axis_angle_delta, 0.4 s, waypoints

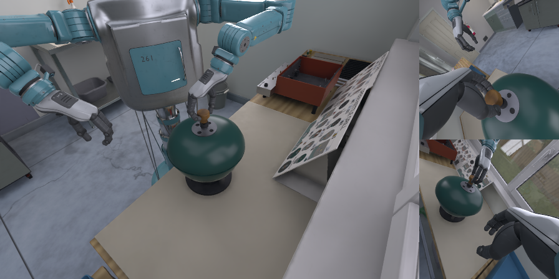R 481 -240 1142, -1 0 -100, 52 85 0, 39, tips 15 20 125, 24 73 125, 6 74 125. L 454 61 1106, 0 0 -100, -24 97 0, 32, tips 15 -24 124, 24 -72 125, 6 -71 125. Base. Camera 962 -100 1492, -69 24 -68, 37 93 -5

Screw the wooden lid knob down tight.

right position: 0.1 0.0 0.0; rotation: -0.39 -0.92 0.11 0.7; gripper: 3.9; thumb: 0.0 0.1 0.0; index: 0.0 0.0 0.0; middle: 0.0 0.0 0.0
left position: 0.2 -0.1 0.0; rotation: 0.00 0.00 -1.00 50.0; gripper: 1.7; thumb: 0.0 -1.0 -0.2; index: 0.0 0.7 -0.1; middle: 0.0 0.6 -0.1
base: 0.0 0.0 0.0
